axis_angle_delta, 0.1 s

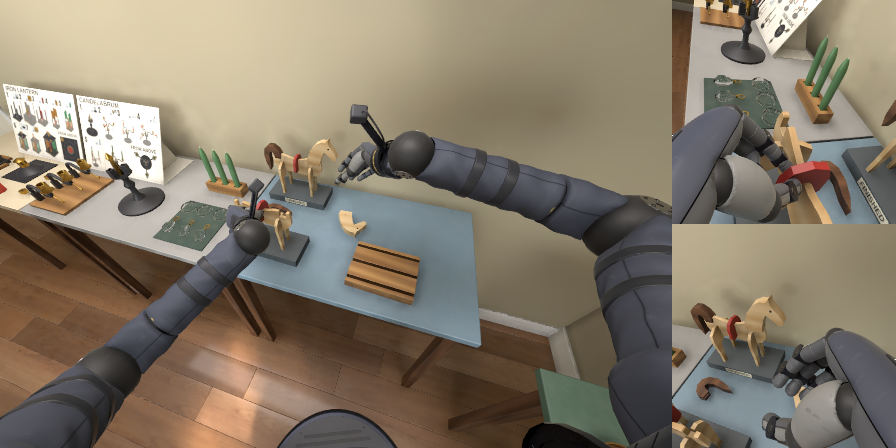R 618 -61 325, 22 61 -76, 94 -35 -1, 25, tips 15 27 125, 21 67 125, 4 66 125, -12 67 122, -28 69 109. L 657 174 181, 72 -29 -63, -36 -93 1, 0, tips 15 -37 124, 16 -56 125, 7 -45 63, -10 -43 56, -22 -42 51. Base. Camera 129 -7 691, 67 -6 -74, -8 -100 0

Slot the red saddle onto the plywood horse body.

right gripper: 2.4; thumb: 0.0 0.0 0.0; index: 0.0 0.0 0.0; middle: 0.0 0.0 0.0; ring: 0.0 0.1 0.0; little: 0.0 0.0 0.0
left position: 0.0 0.0 -0.5; rotation: 0.87 0.46 -0.17 0.2; thumb: 0.1 -1.3 -0.4; index: 0.2 1.2 -0.4; middle: 0.0 0.0 0.0; ring: 0.0 0.0 0.0; little: 0.0 0.0 0.0
